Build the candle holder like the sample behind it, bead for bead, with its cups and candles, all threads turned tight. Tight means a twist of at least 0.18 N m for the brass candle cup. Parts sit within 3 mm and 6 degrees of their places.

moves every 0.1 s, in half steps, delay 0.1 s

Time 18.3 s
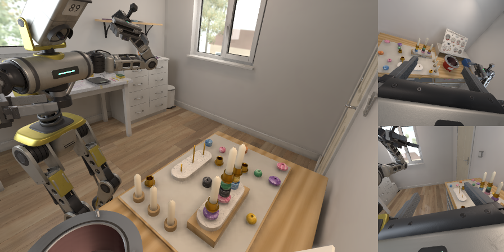C528 R413552369571507571571487431110e345611351 L446518457547529417419476446110e444554547

hold
B500500503
B501500510
B501500520
B502500530
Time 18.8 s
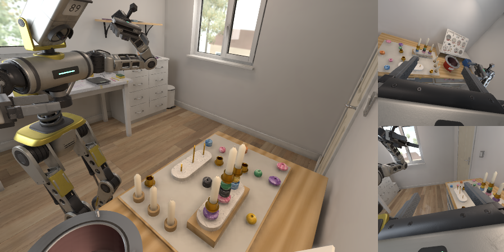C528 R415552370569507572572487432110e346611351 L446518458548529417420476445110e443554548

L499500502 B502500539
R502500501 B503500548
B504500556
B504500563
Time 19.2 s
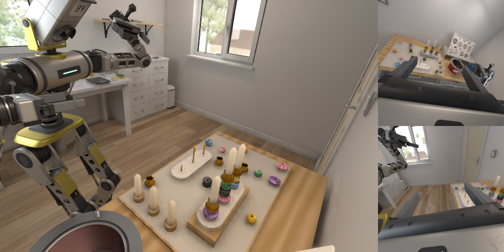C528 R426552378560507580580487442110e358611350 L446518470558529424428476435110e432554557

B504500569
R499500502 L499500502 B505501574
B505501577
B505500579
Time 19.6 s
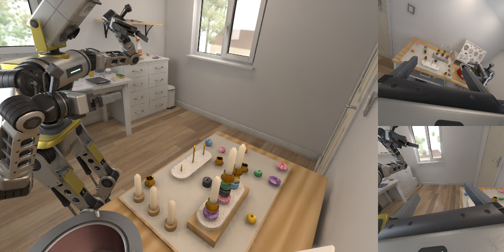C528 R442552394541507591591487460110e381611352 L442518488573529438443476421110e411554570

B505500581
B505500581
B505501580
B505501577
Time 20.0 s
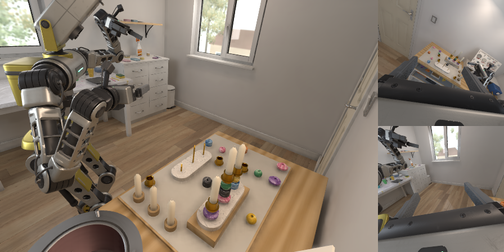C528 R456553416518507598598487483110e407611361 L434518508586529457464476410110e384554580

B505500574
B504500569
B504500562
B503500555
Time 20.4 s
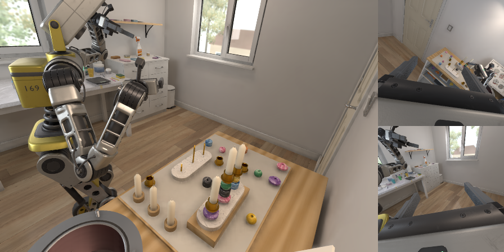C528 R463553438497507600599487504110e428611374 L422518523593529477484476404110e357554583

B503500547
B502500538
R501500498 B502500529
L502500499 B501500520
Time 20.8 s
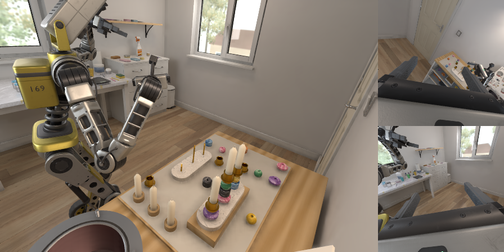C528 R465552453484507598598487517110e439611385 L413518531595529489497476403110e339554581

R501500498 B501500510
R501500498 B502500499
B505500488
B509500478
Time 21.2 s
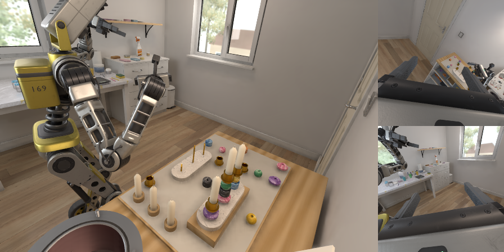C528 R466552455482507598597487519110e442611388 L412518532595529491498476403110e335554581

R500500500 B514500469
L502500499 B518500460
B522499452
R502500499 B526499444
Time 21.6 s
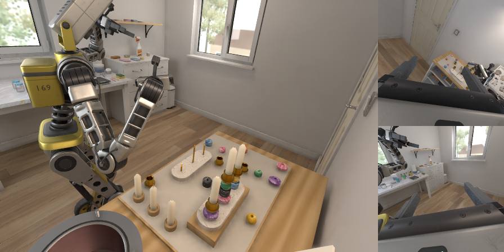C528 R470552448492507599599487509110e440611385 L425518530594529482489476404110e351554586

B529498436
B531498430
B533498426
R499502498 B535498423
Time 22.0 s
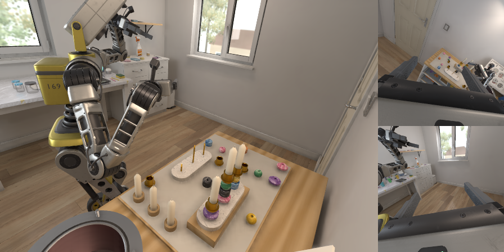C528 R478552433511507599599487490110e437611378 L450518523588529464470476408110e386553592

L502500501 B536497420
B537497418
B537497419
B536497421
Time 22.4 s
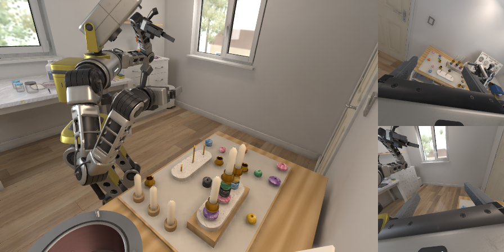C528 R483553414535507593593487466110e430611370 L478518508577529443449476418110e432553590

B534497423
B533498427
R500498500 B531498432
B528499438
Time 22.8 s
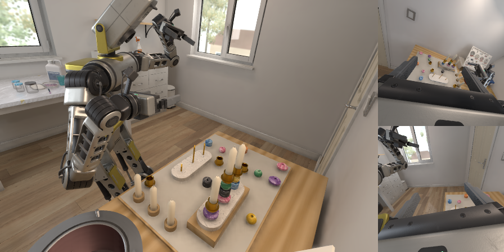C528 R484553395555507583583487446110e422611365 L500518488562529428432476431110e474553578

R500500500 B524499446
B520499454
R499500502 L498500501 B517499462
B513500471
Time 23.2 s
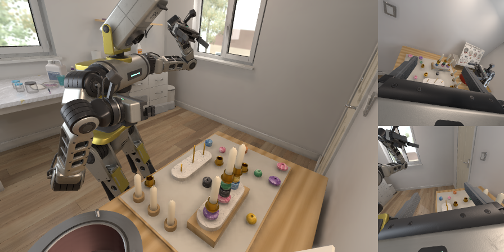C528 R482552382567507574574487434110e415611362 L512518472550529419422476443110e503553563

L499500502 B508500482
B503500492
R499498502 B501500491
L499500502 B500500478
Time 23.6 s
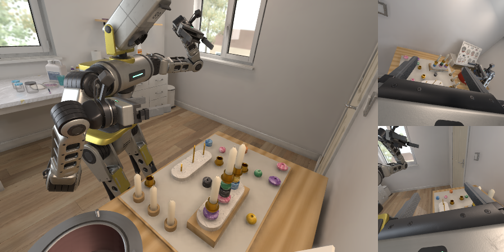C528 R481552379571507570571487430110e413611361 L515518466546529416419476447110e512554557

B500500461
R499502498 L499500498 B500500446
B500500437
L501500498 B500500434
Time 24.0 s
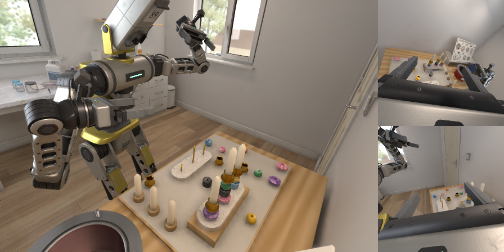C528 R470552372579507561561487422110e402611362 L514518455536529411413476457110e521554548

L501500498 B500500437
B500500445
B500500459
L499500502 B500500477
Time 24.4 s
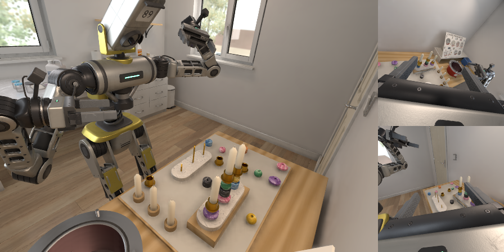C528 R453553365589507546546487412110e384611368 L511518438519529406407476473110e535553527

hold
L501500504
R502500501 L501500502
hold
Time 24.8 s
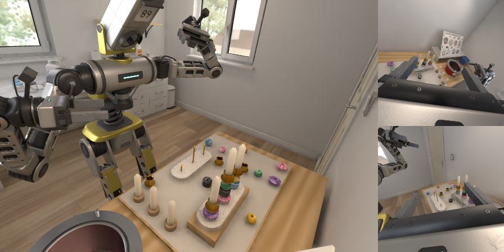C528 R451552365590507544544487411110e380611370 L511518437517529406406476475110e538553523

hold
hold
L509516498502500499500
L518536497506500500500
L527556499511502499500
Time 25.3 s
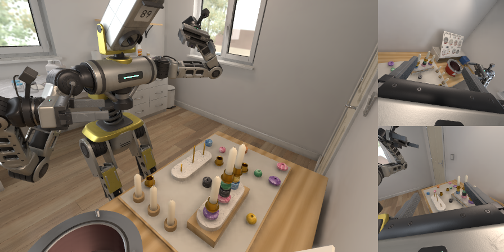C528 R451553365590507544544487411110e380611370 L512519437517530406406476475110e538554524

L535572501513502497500
L538588504515502498500
L537596508517502499500
L534596514517502499500e457538558
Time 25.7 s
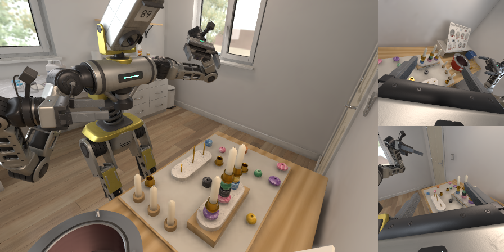C528 R451552365590507544544487411110e380611370 L519534437516538409406479474110e532563534

L531592515517500499460e466550534
L530596519517500499460e465562519
L529600523518502497460e458570515
L526602526518502497472
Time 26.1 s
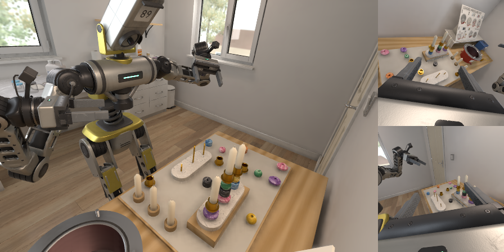C528 R451552364590507544544487411110e380611370 L526554440516548414405484473077e524574542

L521602529519500499500
L519602530519500499500
L519602530519502499500
L516602532517502499500
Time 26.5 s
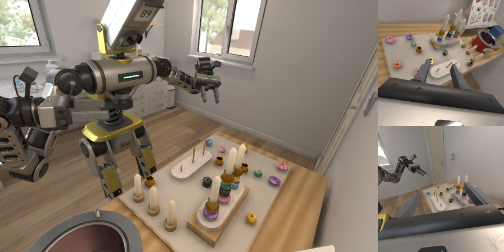C528 R451553365590507544544487411110e380611370 L530576446516559421404489473049e513588545

L512602530518500497500
L508602529518500497500
L507602527519502499500
L507598521517502499500
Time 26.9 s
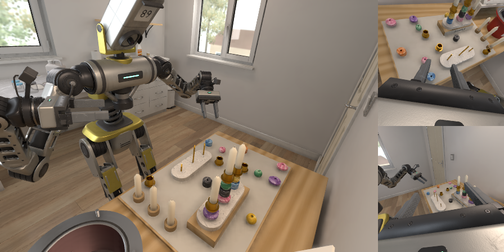C528 R451552365590507544544487411110e380611370 L533597452517568428404495473049e500596549

L504590514515502498500
L502572507513500497500
L504552501511500499500
L502528499
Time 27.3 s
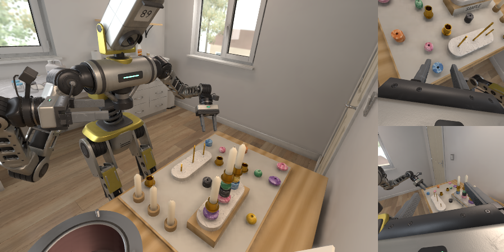C528 R451552365590507544544487411110e380611370 L534617455517575436403499474049e493599551

L500510500
hold
hold
hold
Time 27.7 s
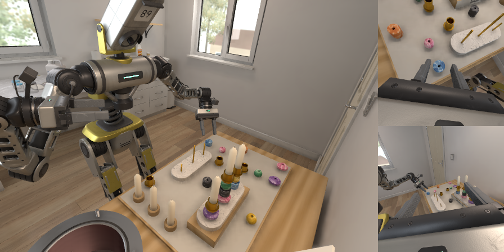C528 R451552365590507544544487411110e380611370 L535620455516577438403500474049e493599551

hold
L503514497
L504532495
L504542493
L504544495
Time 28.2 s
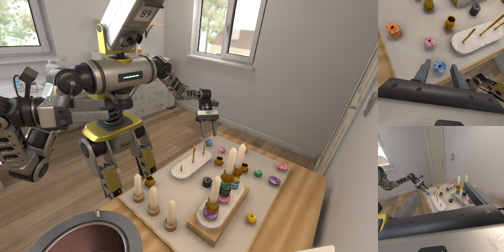C528 R451553365590507544544487411110e380611370 L535624454517577438403500474049e493600550

L502534494
L501524496
L501512498
L500506500
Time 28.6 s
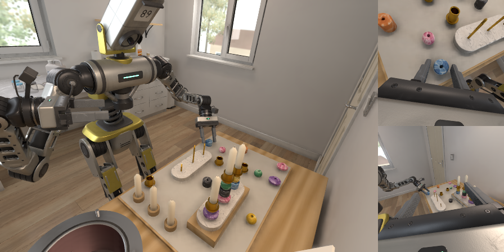C528 R451552365590507544544487411110e380611370 L536631453516577438403500474049e491602549

hold
L500500500
L500498500500500500460
L500498500500500500460
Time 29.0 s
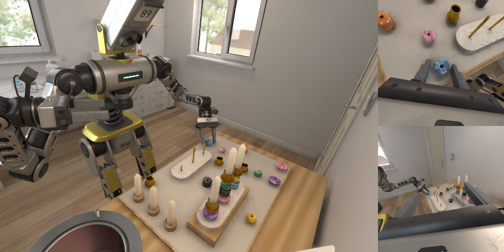C528 R451552365590507544544487411110e380611370 L536632453516577438403500474049e490602549

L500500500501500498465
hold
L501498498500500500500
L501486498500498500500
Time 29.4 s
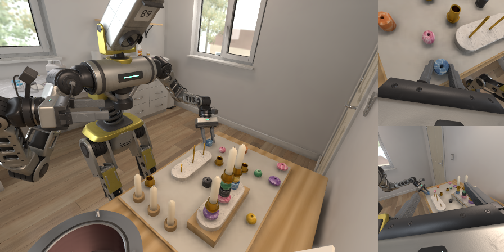C528 R451552365590507544544487411110e380611370 L536632453517577438403500474035e490602549

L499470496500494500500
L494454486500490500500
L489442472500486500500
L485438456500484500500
